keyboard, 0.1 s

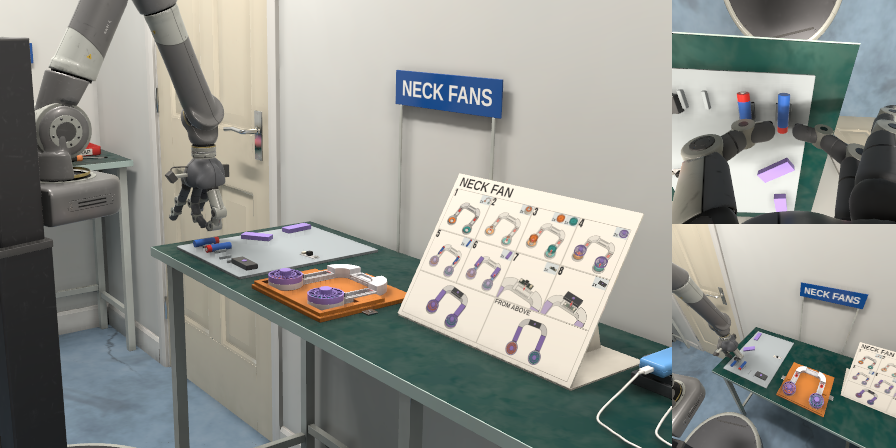R -315 524 2073, 1 100 0, -58 0 81, 21, tips 0 -23 158, 30 122 159, 0 21 160, -30 122 159. Camera 1378, 0 24 97, 100 -1 0

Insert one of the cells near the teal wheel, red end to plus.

> a1 f3
